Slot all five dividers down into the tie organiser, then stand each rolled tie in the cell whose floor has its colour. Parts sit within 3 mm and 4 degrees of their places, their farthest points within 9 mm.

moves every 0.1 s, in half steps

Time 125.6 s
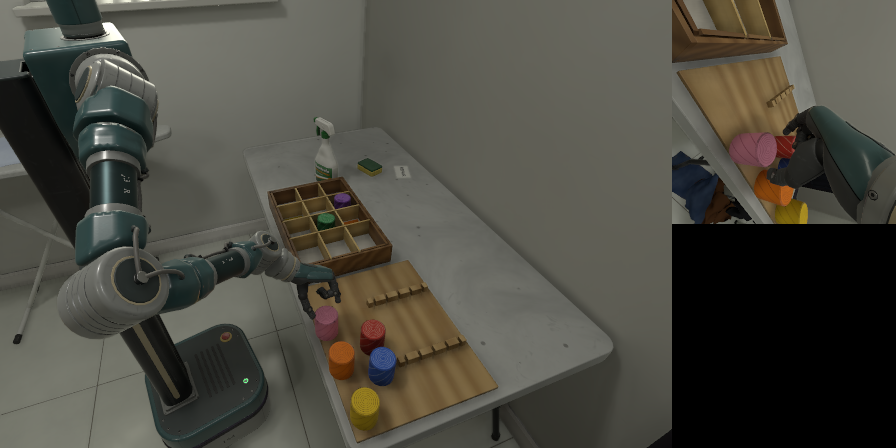C539 R495678392529589465580498560039t515510625i515584626m506543574r490541566l479539559e430593329

R499500503
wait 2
R497506502t500495500i500505500
R497514502501502502500
R497524502
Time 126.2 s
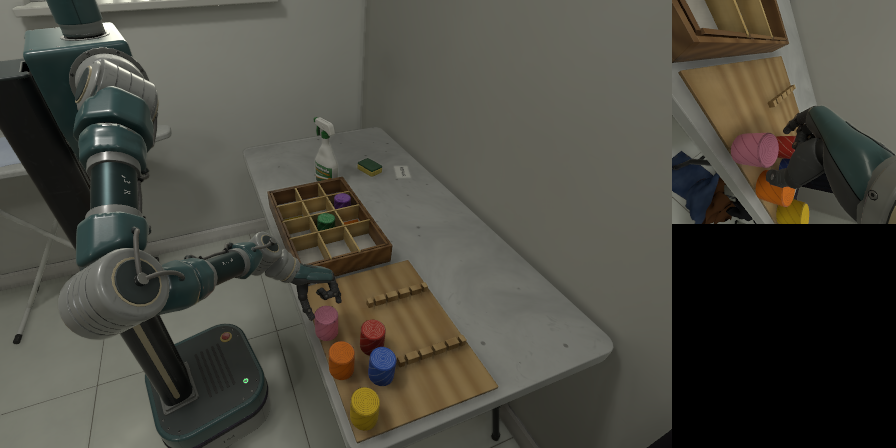C539 R494680392529589465580498560044t515506625i515587626m506543574r490541566l479539559e430594330

R498528501
R498532501
R498532501
R499528503
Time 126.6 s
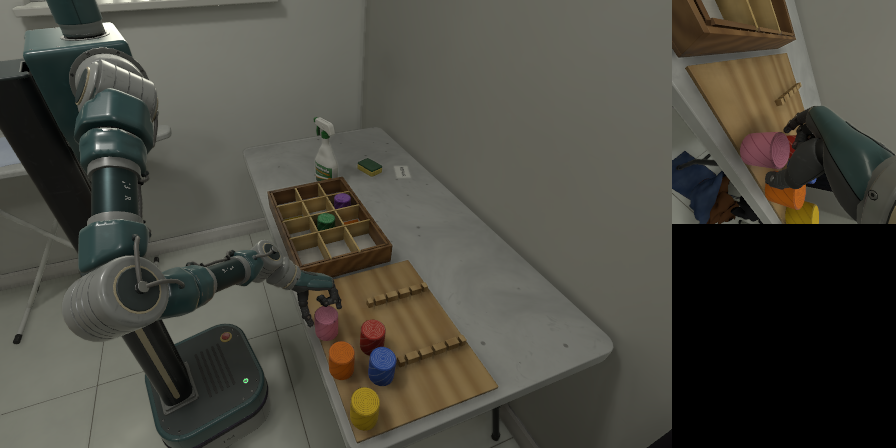C539 R494686392528589465581498559046t515505625i515589626m506543574r490541566l479539559e427599332

R498524504
R498514501
hold
hold
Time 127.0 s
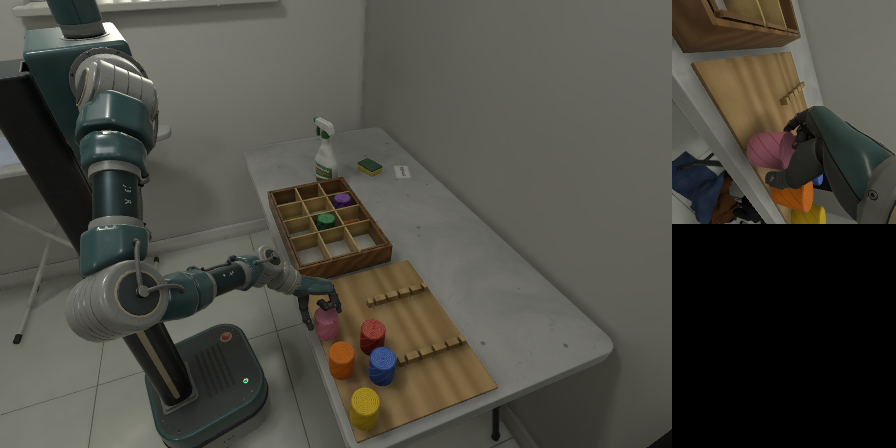C539 R494689392528589465581498559046t515505625i515589626m506543574r490541566l479539559e426602333

hold
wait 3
R501500502
hold
hold
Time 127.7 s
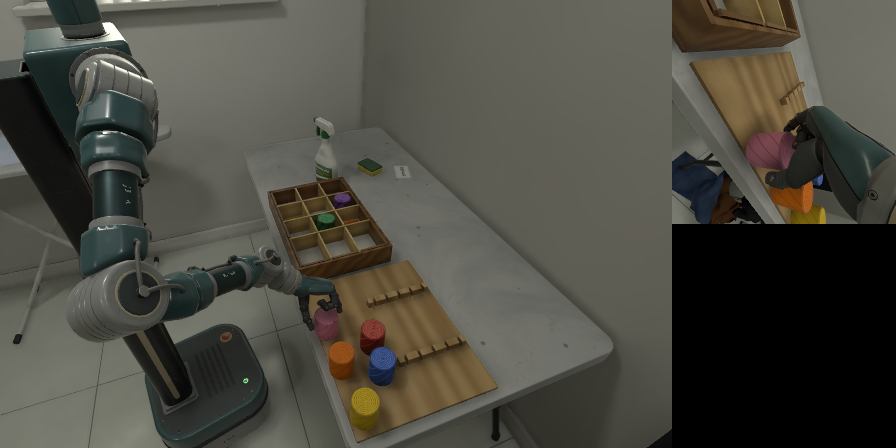C539 R495689392528589465581498559046t515505625i515589626m506543574r490541566l479539559e426602333

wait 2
R498502501t500506500i500494500
Rt500510500i500490500
Ri500490500
Rt500499500i500500499
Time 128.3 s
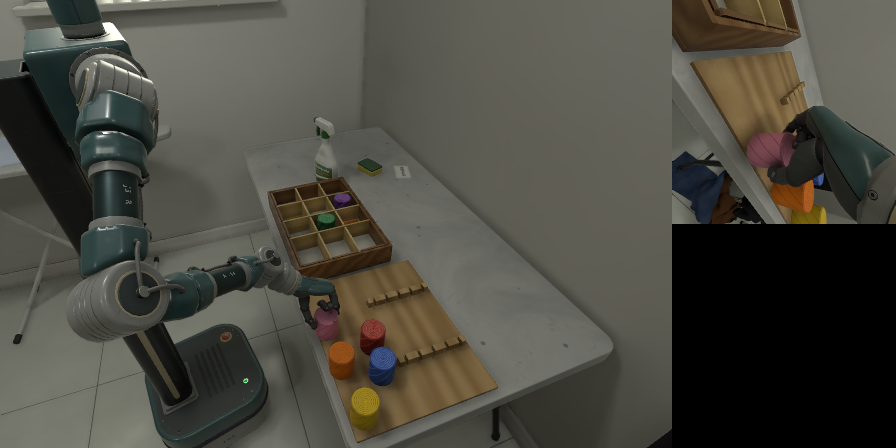C539 R494690392528589465581498559034t515513625i515580626m506543574r490541566l479539559e426602333

Rt500502499i500498499m500500498r500500498l500500499
Rl500500498
Rm500500497r500500497
Rt500503500i500497500l500500498
Ri500497500
Rm500500499
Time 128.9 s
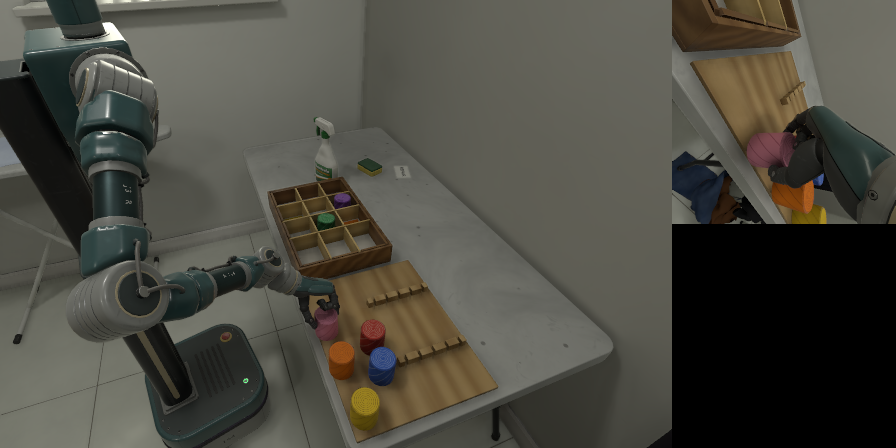C539 R494690392528589465581498559031t515514624i515578625m506543571r490540563l478539557e426602333

Rt500503500i500497500
hold
R498498501
R498490501t500503500i500497500
R498480501
R499462503
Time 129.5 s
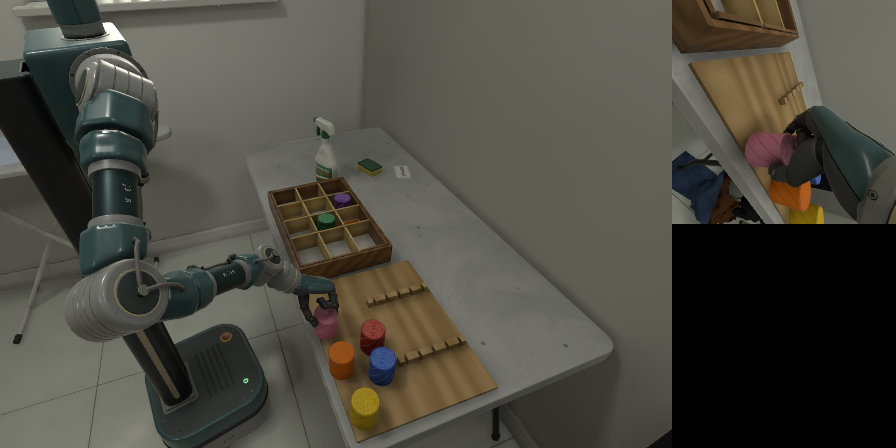C539 R494687392528589465581498559029t515516624i515576625m506543570r490540563l478539557e426601333

R499444503t500503500i500497500e524454482
R501424502e533434477
R501418502t500502500e537426477
R499432503m500500501e530438483
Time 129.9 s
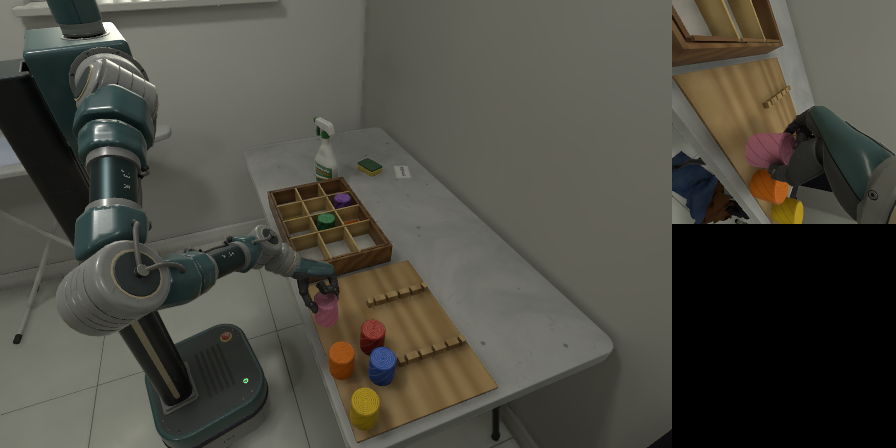C539 R495673392528589465580498559028t515517625i515575625m506543570r490540563l478539557e432590329

R498456504r500500501l500500501e519458489
R498478504e510480497
Ri500499500m500500501
Rr500500501
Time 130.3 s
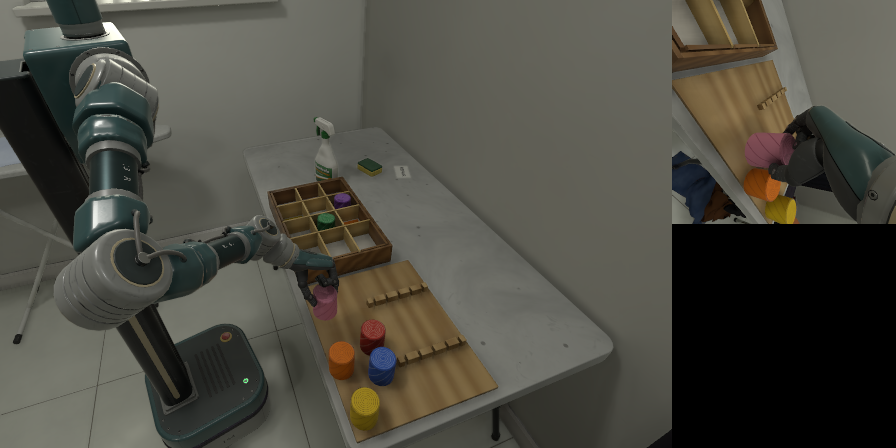C539 R494669392528589465580498559028t515517625i515575625m506543572r490540564l478539558e434584327

R500500500m500500501l501500501
hold
Rm500500501
hold
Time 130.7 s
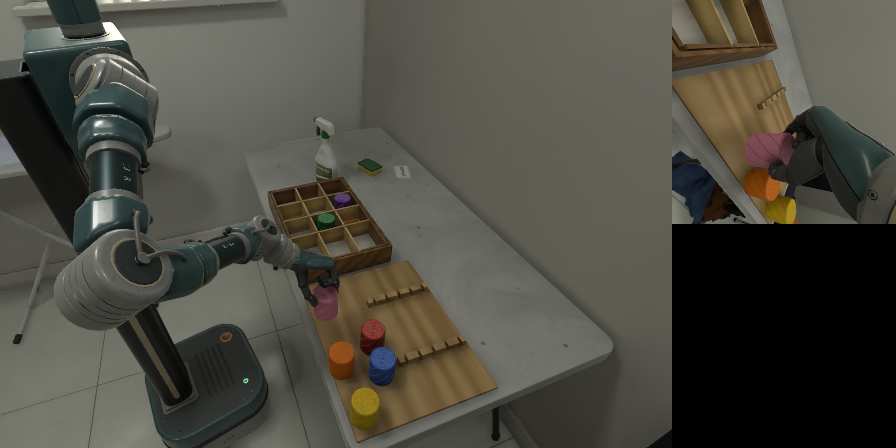C539 R494669392528589465581498559028t515517625i515575625m506543572r490540565l479539558e434584327

hold
R498494505
R497488511
R495482528500496500500
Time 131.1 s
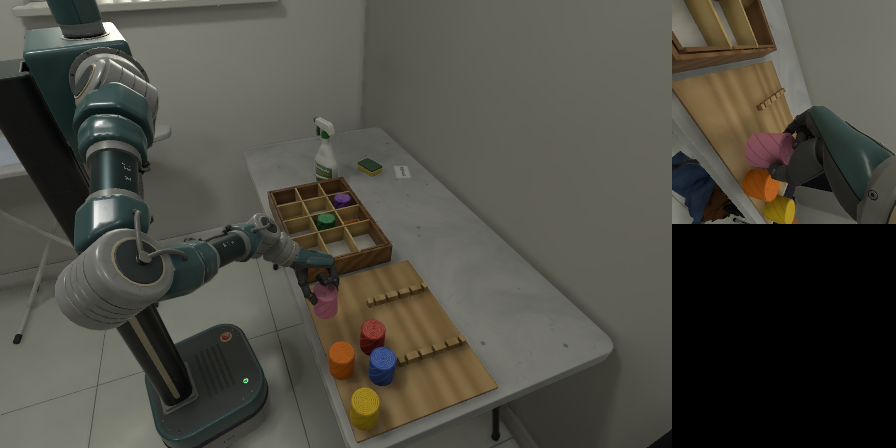C539 R494668393528589465580498559028t515517625i515575625m506543573r490540565l479539558e435584327

R491480549500494500500
R488480576500492500500
R486482597500490500500
R485486612500486500500
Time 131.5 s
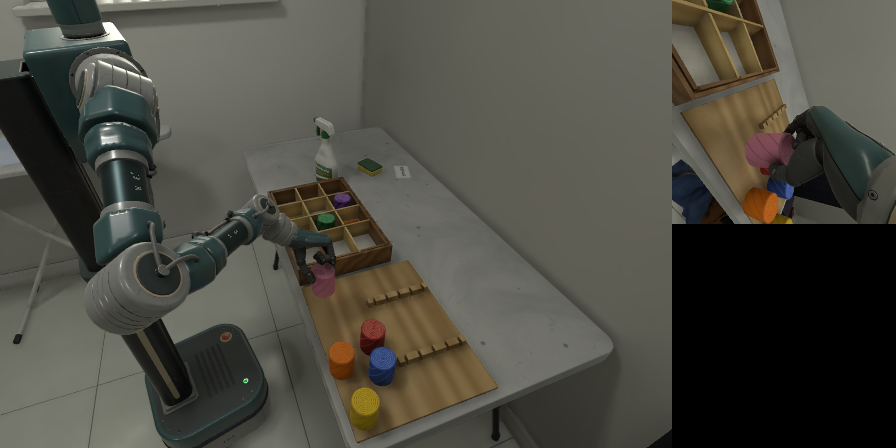C539 R492664409530589466577498564028t515517625i515575625m506543573r490540565l479539558e436593332

R485490619500486500500
R482494623500486500500
R482494623500486500500
R481494621500484500500
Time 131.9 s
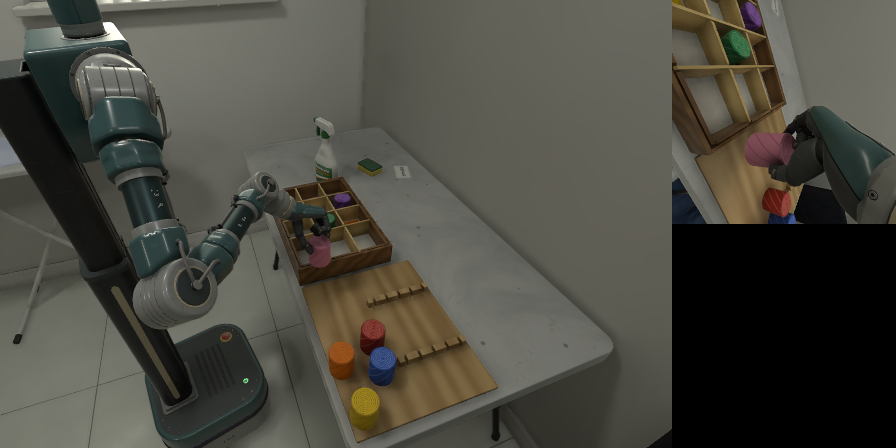C539 R490663433533589469570499572028t515517625i515575625m506543573r490540565l479539558e437614347

R483496620502484499500
R483498620502486499500e519562598
R483498620500486500500
R483498620500486500500
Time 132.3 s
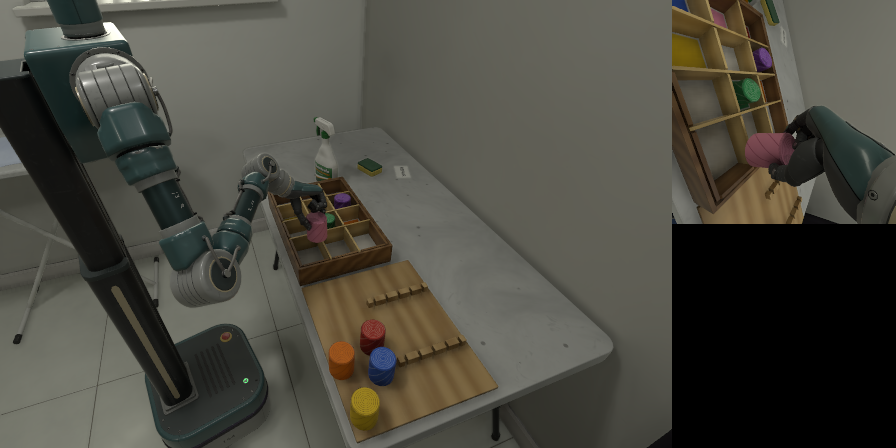C539 R487662457537589473562499578027t515517625i515575625m506543573r490540565l479539558e441628367

R481500621500484500500
R481502621502484499500
R481502621502486499500
R482502618502486499500
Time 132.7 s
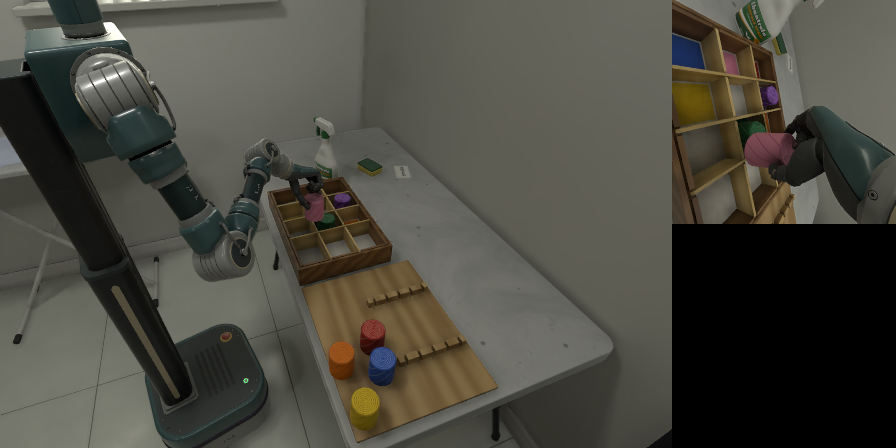C539 R484663481539589476554498584027t515517625i515575625m506543573r490540565l479539558e443635389

R482502618500486500500
R484504617500486500500e511500597
R483504616502486499500e510494595
R483506608502486499500
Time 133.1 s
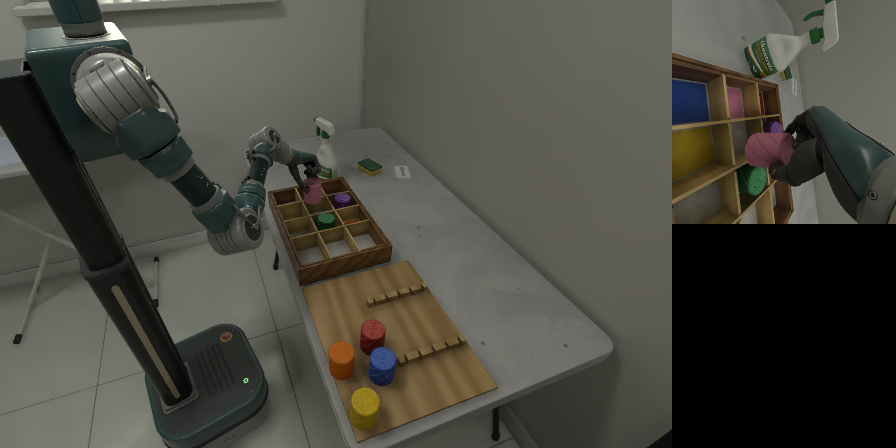C539 R481664505542589480546498589027t515517625i515575625m506543573r490540565l479539558e444636409

R482508602502488499500
R485512591502488499500
R486514581500490500500
R492518562500492500500
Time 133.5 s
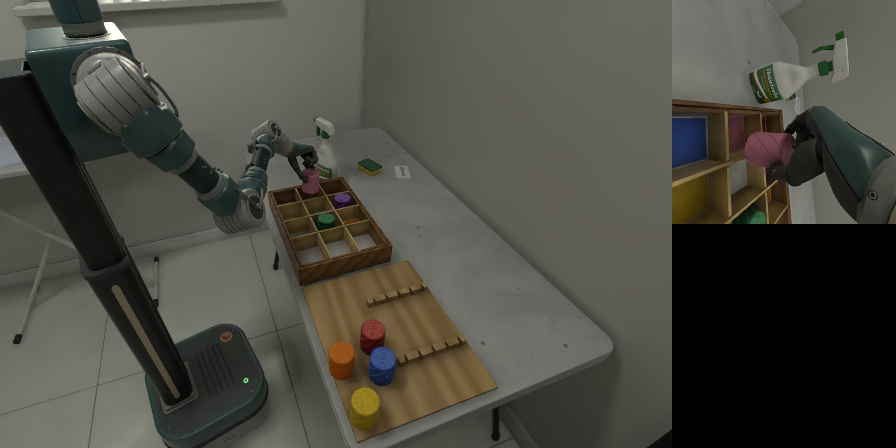C539 R479666523543589483539499592027t515517625i515575625m506543573r490540565l479539558e444634425

R492520546503494501500
R495520524
R494514510502498499500
R497508502
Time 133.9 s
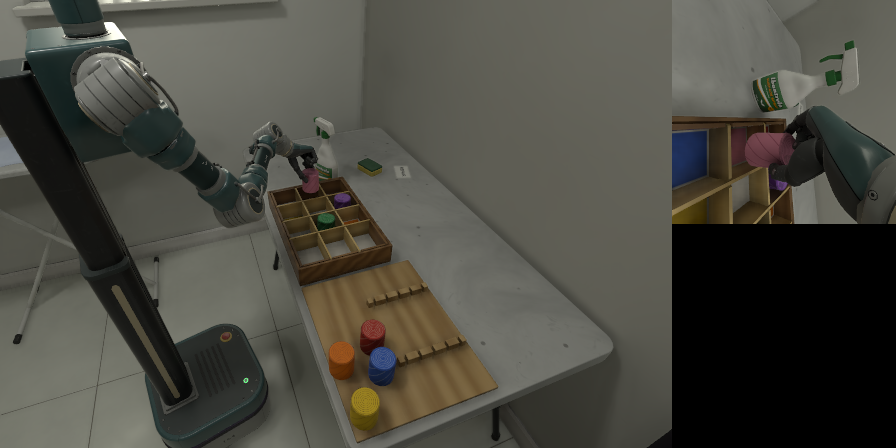C539 R478670528544589485537498593027t515517625i515575625m506543573r490540565l479539558e443633430

hold
hold
hold
hold
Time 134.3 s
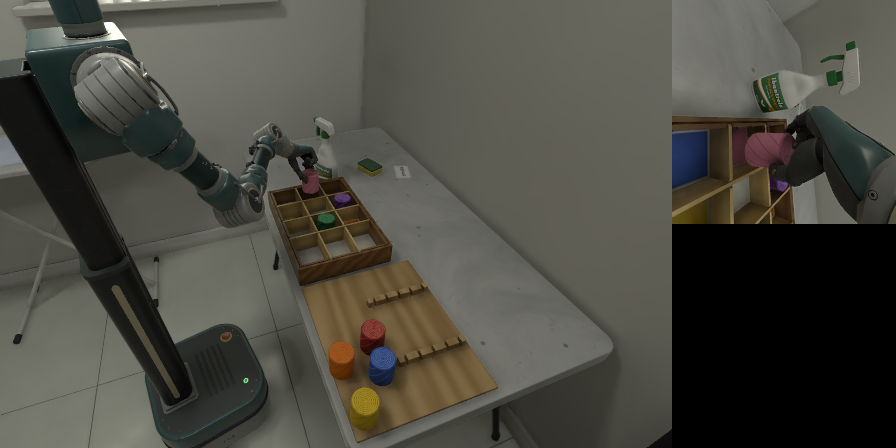C539 R478670528544589485537497593027t515517625i515575625m506543573r490540565l479539558e443633430

hold
hold
R497498499
hold
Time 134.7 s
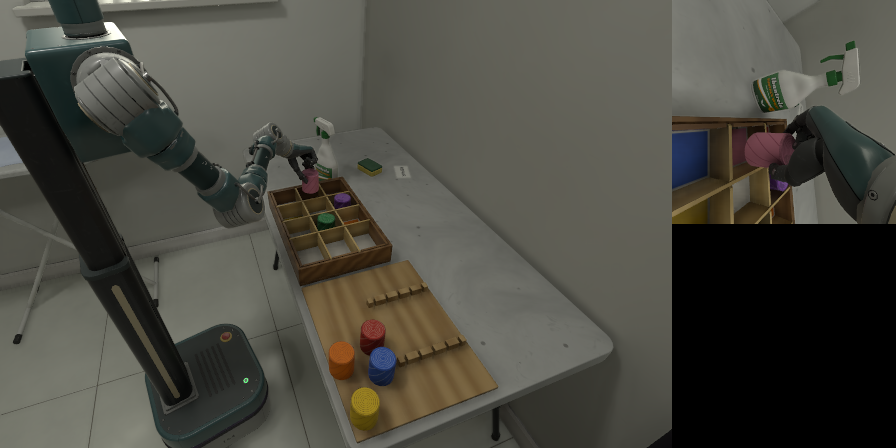C539 R478670528544589485537497593027t515517625i515575625m506543573r490540565l479539558e443633430

hold
hold
R496510500
R497524502
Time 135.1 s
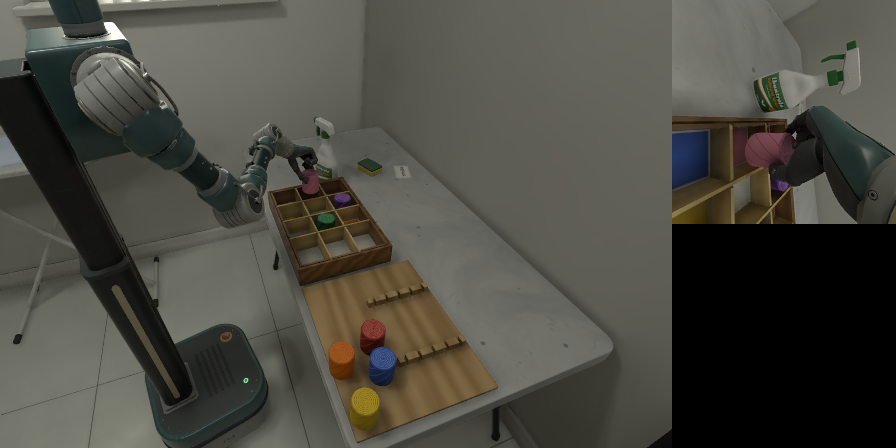C539 R478671528544589485537497593027t515517625i515575625m506543573r490540565l479539558e442633430

R495542503
R497552502
R496560500
R497558499500500500500
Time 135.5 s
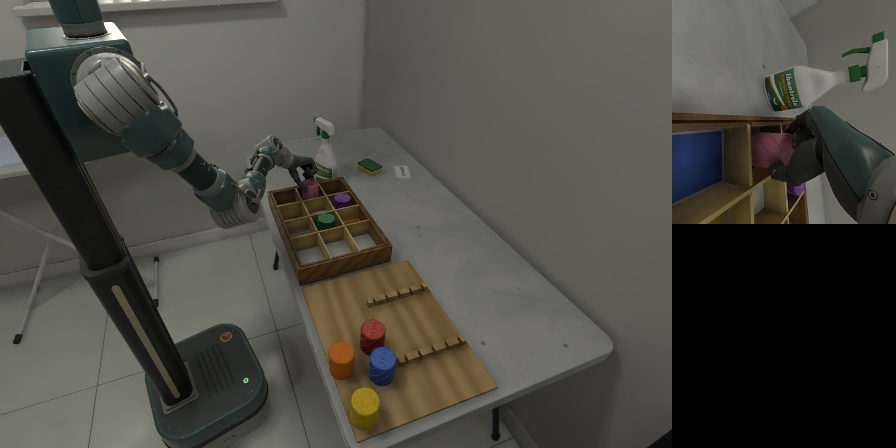C539 R478682528544589485537498593027t515517625i515575625m506543573r490540565l479539558e440634430

R497544499
R499528498
R498512501
R498504501
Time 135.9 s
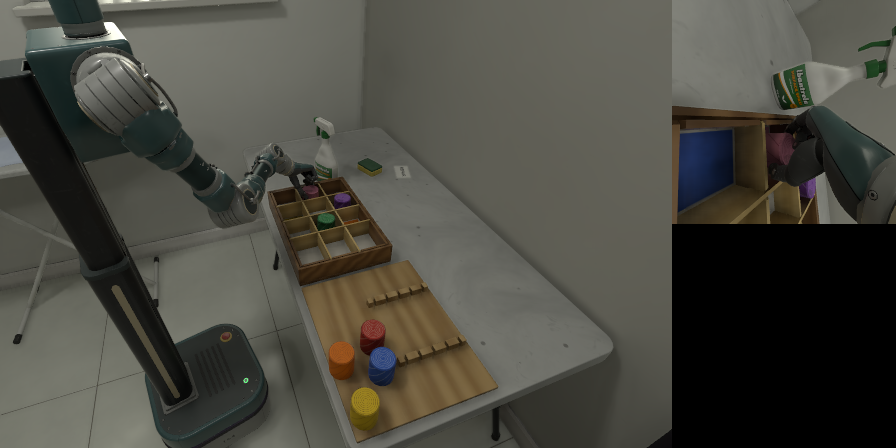C539 R478688528543589485537498593027t515517625i515575625m506543573r490540565l479539558e439634431

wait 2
Rt500501500
Rt500499500i500501500m500500501r500500501
R496498498t500496500i500505500l500500501
Rt500493500i500508500r500500501
Rr500500501
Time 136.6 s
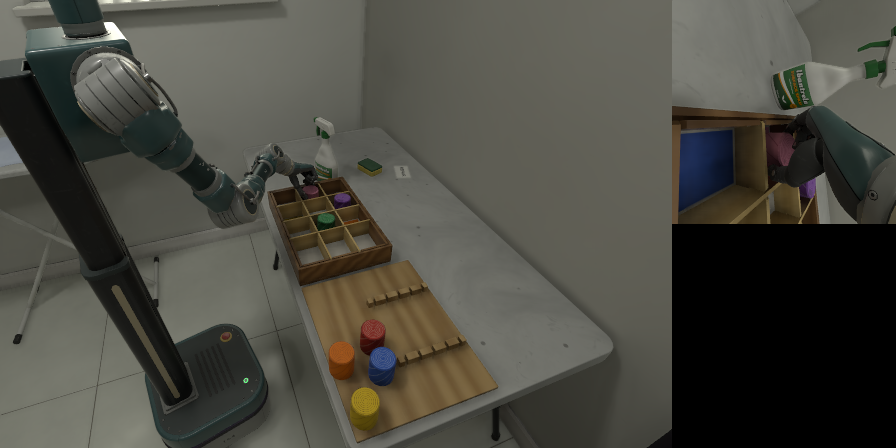C539 R477688528543589485537498593033t515513625i515580626m506543574r490540565l479539559e439634431

Rm500500501
hold
hold
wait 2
R500488500
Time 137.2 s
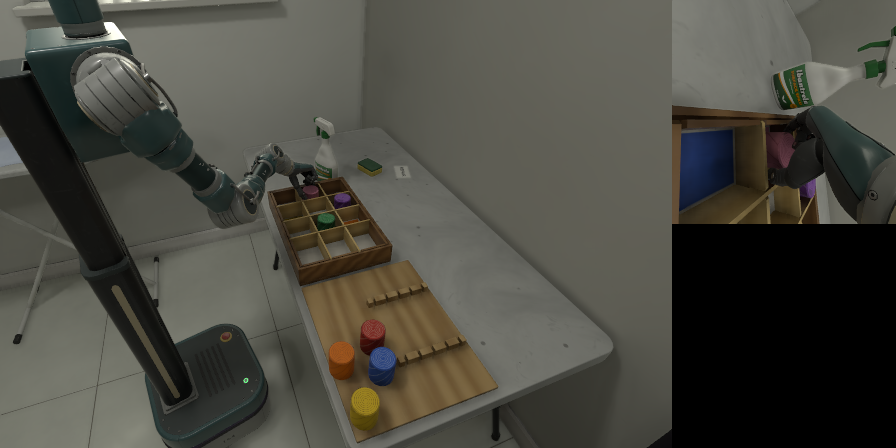C539 R477688528543589485537498593038t515510625i515584625m506543574r490540566l479539559e439634431

R499474498e512496498
R502454495
R503442485500502500500
R511442462500504500500
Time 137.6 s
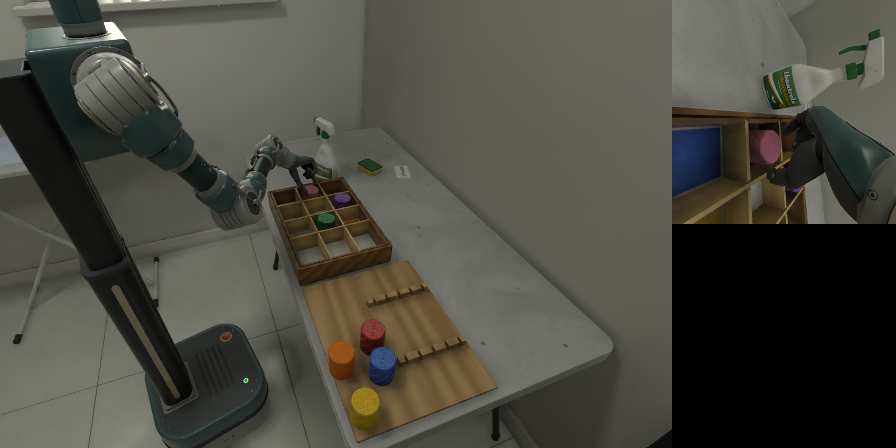C539 R478680527544589485537497593038t515510625i515584625m506543574r490540566l479539559e441634429

R516450438498508501500
R523466415497510499500
R527474406499512498500
R531486397499512498500
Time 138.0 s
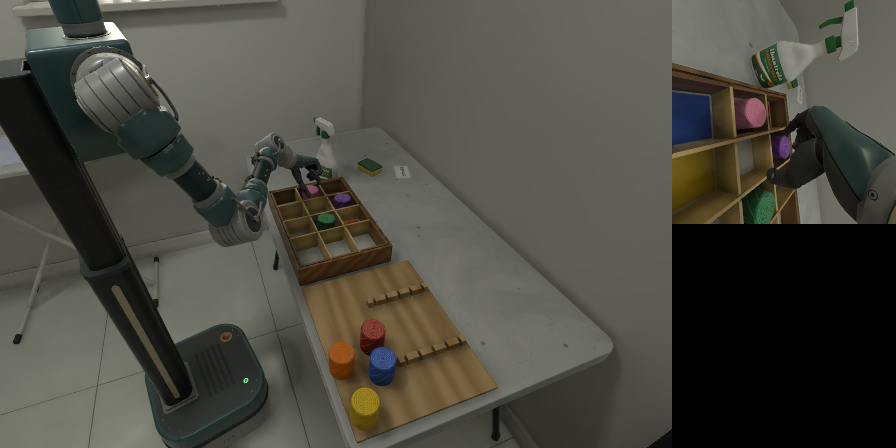C539 R483671509543589482544498590039t515510625i515584625m506543574r490540566l479539559e443636416

R532488394499514498500e514500411
R533492392497514499500
R532494390497514499500
R532496390499514498500
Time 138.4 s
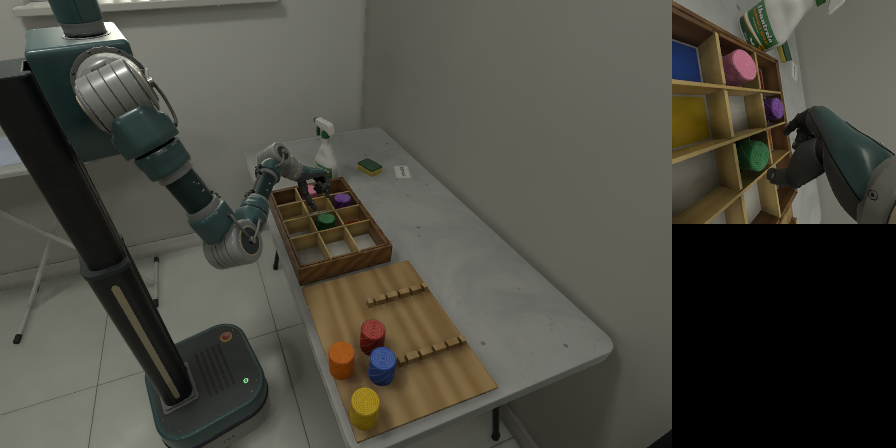C539 R490670487541588477552498585039t515510625i515584625m506543574r490540566l479539559e445635398

R531496388499514498500
R534496389499514498500
R534498389499514498500
R534498389498514501500e503466408
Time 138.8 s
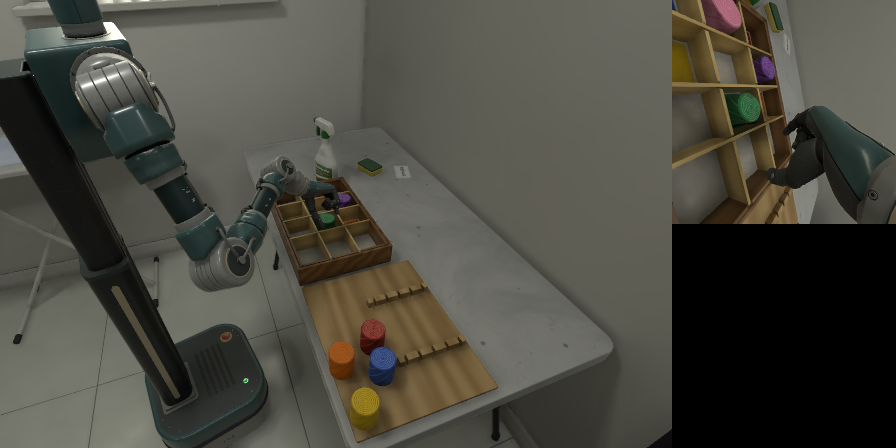C539 R497670464539588473560497580039t515510625i515584625m506543574r490540566l479539559e445631379

R534498389498514501500e504458410
R534498389499514498500e503454411
R532500390499514498500
R531500388497514499500
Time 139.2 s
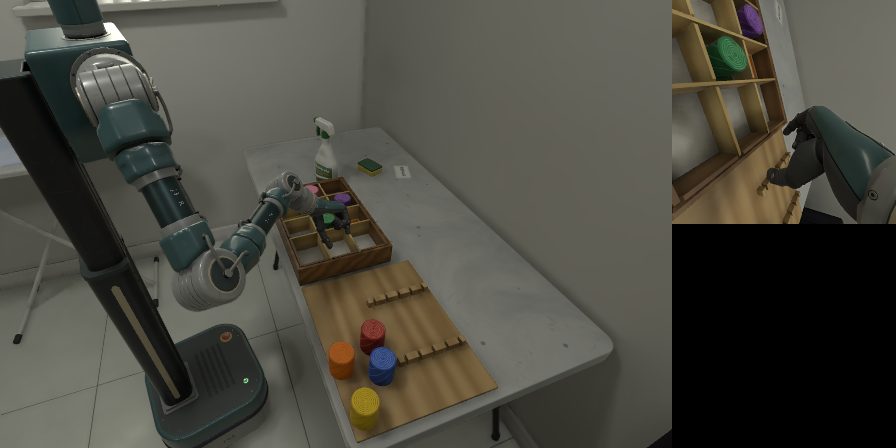C539 R504670441537588469567498574039t515510625i515584625m506543574r490540566l479539559e445623361

R534500389497514499500
R534502389499514498500
R533504387499514498500
R531504388499514498500
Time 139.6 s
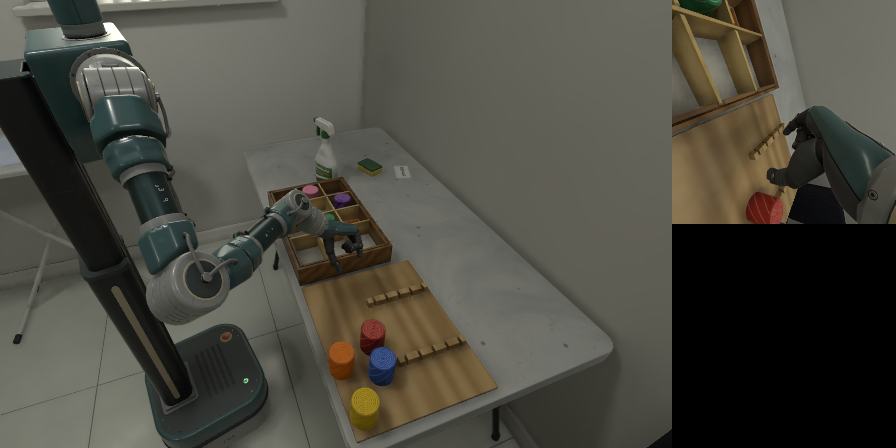C539 R511670419534587465574498567039t515510625i515584625m506543574r490540566l479539559e443611347

R532504390499512498500
R532504394499512498500e502428451
R530506398497512499500
R527508406498512501500
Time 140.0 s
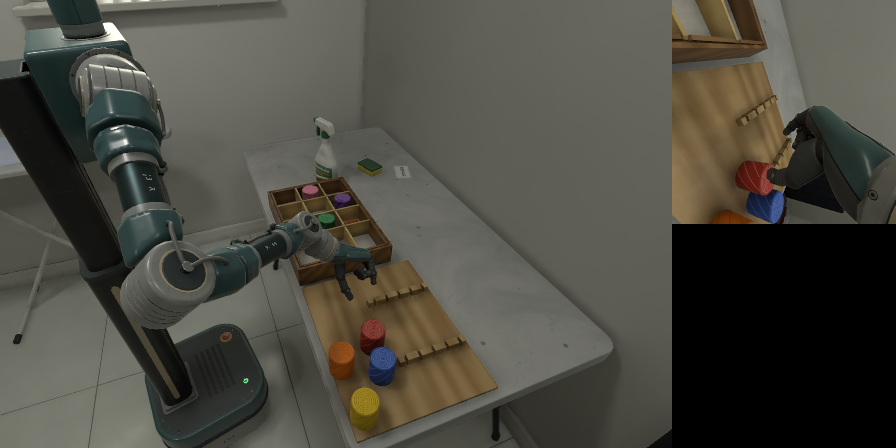C539 R517672397531587462579498561039t515510625i515584625m506543574r490540566l479539559e443597337

R524512413500512500500
R523518423499510498500
R518524435499508498500
R510526460
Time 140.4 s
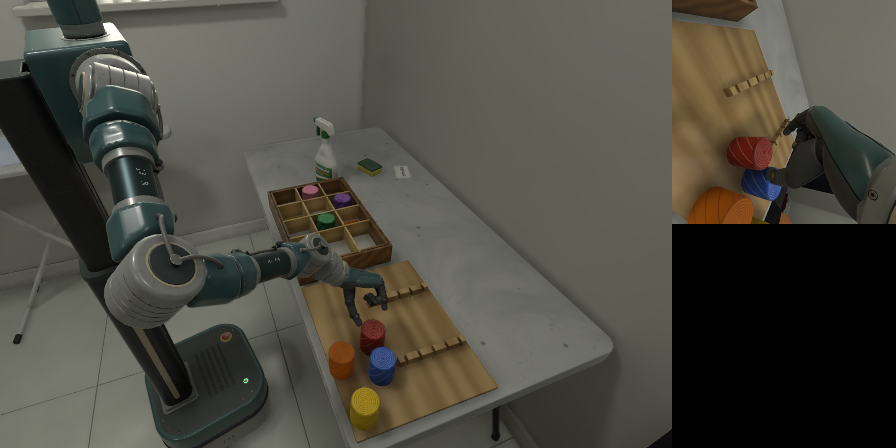C539 R522676382529587460583498556039t515510625i515584625m506543574r490540566l479539559e442591333

R502524483
R499514498
R498504501
hold
hold
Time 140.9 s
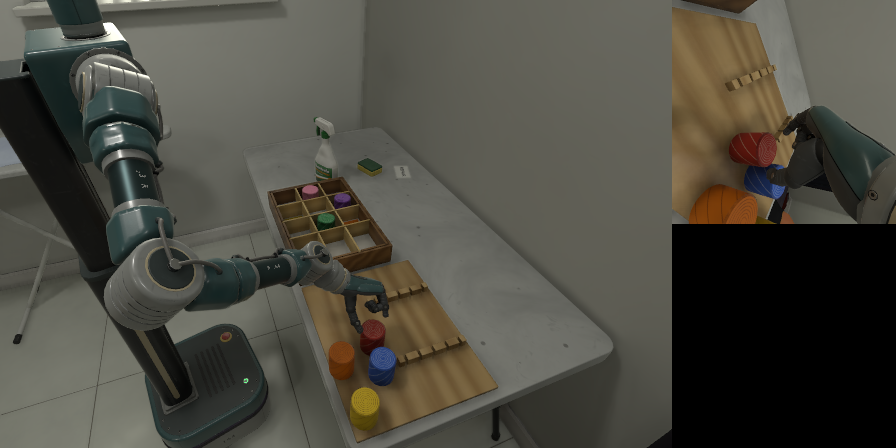C539 R522678381529587460583498556039t515510625i515584625m506543574r490540566l479539559e441593334

hold
R498508501500502500500t500497500i500503500
R498516501t500495500i500505500
R500524500
R500526500
